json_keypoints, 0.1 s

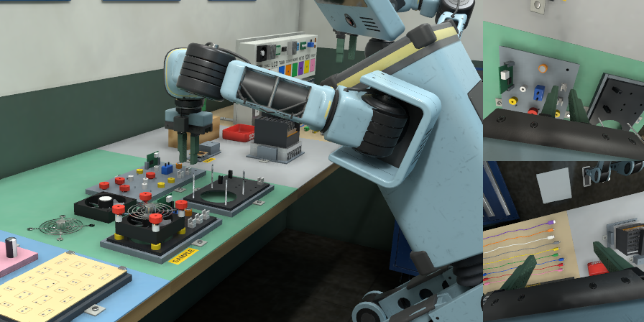R 376 -480 273, 0 0 -100, 0 100 0, 110. L 573 127 54, -1 0 -100, -100 0 1, 21. Base. Camera -185 1335 470, 43 -86 -28, -89 -46 4
{"right": {"points": [375.8, -479.9, 393.1, 376.0, -545.0, 273.1, 375.9, -415.0, 273.0]}, "left": {"points": [573.6, 126.8, 173.6, 552.4, 127.0, 53.8, 593.4, 126.9, 53.5]}, "base": [0.0, 0.0, 0.000]}

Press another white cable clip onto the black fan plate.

{"right": {"points": [375.9, -479.9, 393.0, 376.0, -545.0, 273.0, 376.0, -415.0, 272.9]}, "left": {"points": [573.2, 126.4, 167.1, 552.3, 127.0, 47.2, 593.3, 126.9, 47.1]}}
